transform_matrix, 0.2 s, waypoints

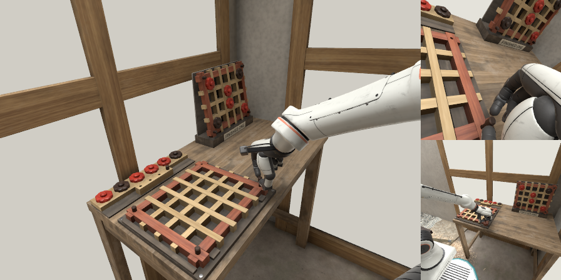R 442 -284 53, 4 -5 -100, 63 -77 7, 9, tips 24 45 155, 25 89 157, 9 62 103, -14 57 91, -31 56 81. Base. Camera 213 332 524, 50 -75 -44, -84 -53 -6
matrix: 0.772 0.634 0.042 0.442 0.635 -0.770 -0.052 -0.284 0.000 0.067 -0.998 0.053; gripper: 0.009; thumb: 0.024 0.045 0.155; index: 0.025 0.089 0.157; middle: 0.009 0.062 0.103; ring: -0.014 0.057 0.091; little: -0.031 0.056 0.081
base: 0.000 0.000 0.000

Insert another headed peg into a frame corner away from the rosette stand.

matrix: 0.772 0.634 0.042 0.442 0.636 -0.770 -0.052 -0.284 -0.001 0.067 -0.998 0.065; gripper: 0.005; thumb: 0.024 0.050 0.155; index: 0.025 0.084 0.157; middle: 0.008 0.062 0.105; ring: -0.014 0.057 0.094; little: -0.030 0.055 0.085
base: 0.000 -0.001 0.000
